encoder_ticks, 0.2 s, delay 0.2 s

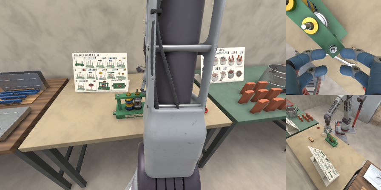R joints 54 10 123 0 46 34, 545 -338 152, 0 -1 -100, 3 -100 1, 24, tips 18 -20 131, 18 20 131, -18 20 130, -18 -20 131. Torso joints 344. Head -56 37. Camera 283 118 530, 45 -66 -60, -82 -57 0
2666,2165,3453,2045,2571,2439,24,18,-20,131,18,20,131,-18,20,130,-18,-20,131,344,1417,2469

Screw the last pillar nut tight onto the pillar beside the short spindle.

2651,2182,3379,2047,2626,2179,24,18,-20,131,18,20,130,-18,20,130,-18,-20,131,344,1418,2469
